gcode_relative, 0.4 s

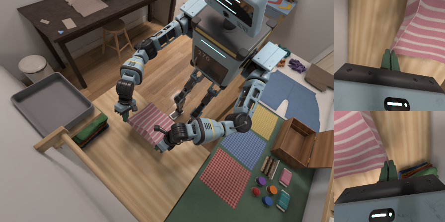R 709 -93 898, 31 26 -91, 94 7 34, 2. L 688 149 897, 35 -21 -92, -94 -9 -33, 2. Base. Camera 879 252 1709, -42 -24 -87, -70 70 14

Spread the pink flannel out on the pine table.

T1 G91 G1 X1.7 Y0.0 Z-1.2 A-0.1 B-0.2 C0.0 S0.0
T2 G91 G1 X2.0 Y-0.4 Z-1.3 A0.0 B-0.3 C0.0 S0.0
